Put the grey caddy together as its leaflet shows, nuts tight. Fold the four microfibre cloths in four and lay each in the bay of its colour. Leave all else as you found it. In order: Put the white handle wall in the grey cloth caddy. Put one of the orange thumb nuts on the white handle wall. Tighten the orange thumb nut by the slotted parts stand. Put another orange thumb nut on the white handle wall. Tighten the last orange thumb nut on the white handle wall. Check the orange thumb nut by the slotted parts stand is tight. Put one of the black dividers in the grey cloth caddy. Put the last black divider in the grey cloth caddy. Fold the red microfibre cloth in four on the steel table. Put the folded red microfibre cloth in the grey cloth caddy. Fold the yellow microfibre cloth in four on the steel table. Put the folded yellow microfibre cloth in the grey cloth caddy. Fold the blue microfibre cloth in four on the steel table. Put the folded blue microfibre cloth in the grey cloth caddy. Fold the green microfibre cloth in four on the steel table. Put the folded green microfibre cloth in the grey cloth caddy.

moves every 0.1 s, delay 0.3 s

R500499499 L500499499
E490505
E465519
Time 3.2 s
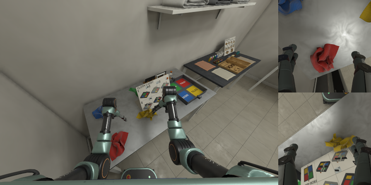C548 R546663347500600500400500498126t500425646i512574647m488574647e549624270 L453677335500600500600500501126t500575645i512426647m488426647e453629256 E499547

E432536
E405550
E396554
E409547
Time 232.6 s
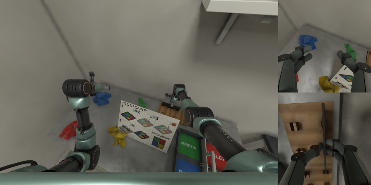C549 R577688373501600503538497592000t500491645i512508647m488508647e568600297 L440607351500572569600500500059t500539646i512462647m488462647e440628261 E500549

hold
hold
hold
R499497497
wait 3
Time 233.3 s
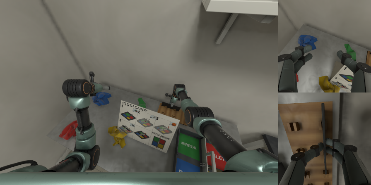C549 R577687373501600503538497592000t500491645i512508647m488508647e568600296 L440607351500572569600500500059t500539646i512462647m488462647e440628261 E500549

R500494498
R500490498
R500488497
R500486497
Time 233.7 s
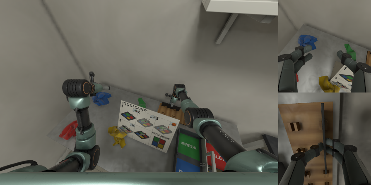C549 R576687372501600503538497592000t500491645i512508647m488508647e568601296 L440607351500572569600500500059t500539646i512462647m488462647e440628261 E500549

R500484498
R500482498
R499477498
R499474498
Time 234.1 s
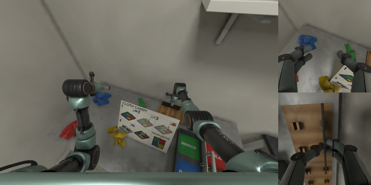C549 R576683372501600503538497592000t500491645i512508647m488508647e568604293 L440607351500572569600500500059t500539646i512462647m488462647e440628261 E500549

R500473499
R500477497
R500482490
R502488481
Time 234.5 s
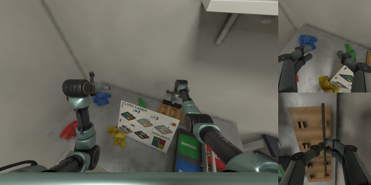C549 R576674372501600503538497592000t500491645i512508647m488508647e569607291 L440607351500572569600500500059t500539646i512462647m488462647e440628261 E500549

R508492468
R514495459
R517498455
R516499460
